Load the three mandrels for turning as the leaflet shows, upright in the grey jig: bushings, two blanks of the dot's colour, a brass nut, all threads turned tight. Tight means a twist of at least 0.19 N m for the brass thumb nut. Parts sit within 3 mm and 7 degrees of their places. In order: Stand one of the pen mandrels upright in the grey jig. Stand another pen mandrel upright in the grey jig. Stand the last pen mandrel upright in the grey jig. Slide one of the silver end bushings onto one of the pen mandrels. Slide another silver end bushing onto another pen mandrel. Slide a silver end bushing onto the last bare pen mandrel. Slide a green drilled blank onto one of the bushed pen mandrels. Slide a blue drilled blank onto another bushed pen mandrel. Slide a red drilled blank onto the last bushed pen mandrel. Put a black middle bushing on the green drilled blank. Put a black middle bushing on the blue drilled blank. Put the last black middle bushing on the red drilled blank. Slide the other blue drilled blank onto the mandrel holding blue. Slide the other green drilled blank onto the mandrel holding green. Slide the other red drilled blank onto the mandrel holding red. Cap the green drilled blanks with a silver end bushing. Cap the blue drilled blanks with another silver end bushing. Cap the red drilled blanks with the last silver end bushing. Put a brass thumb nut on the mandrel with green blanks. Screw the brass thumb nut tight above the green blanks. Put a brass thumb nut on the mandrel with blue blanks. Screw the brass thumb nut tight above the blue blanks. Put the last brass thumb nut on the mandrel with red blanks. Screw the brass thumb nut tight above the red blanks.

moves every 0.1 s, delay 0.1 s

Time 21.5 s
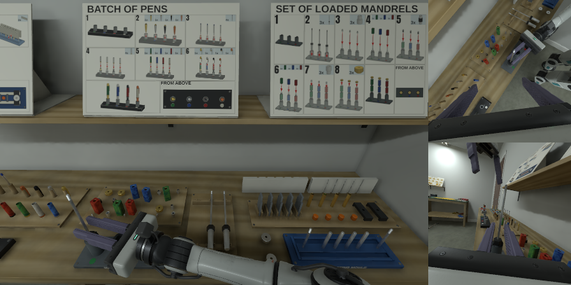C531 R420604328404500527527500596026e551586281 L390567321526594523566500425128e366537239 E504531

R521494496497502498500
R518498499493504496500
R522503504488507493500e520513490
R530507510483509491500e520518483
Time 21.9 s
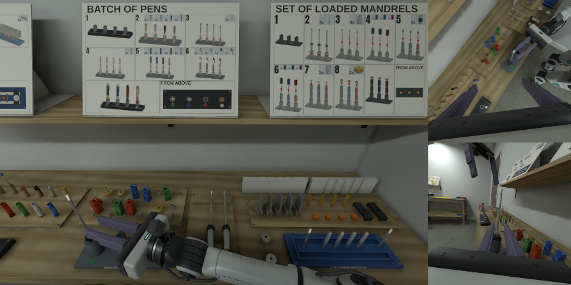C531 R429603327405506531531506595026e562589280 L390567321526594523566500425128e366537239 E504531

R540510513479511488500e518518481
R547512516477513487500e517511487
R551513519476515486500e516501497
R552514519475515485500e517488509
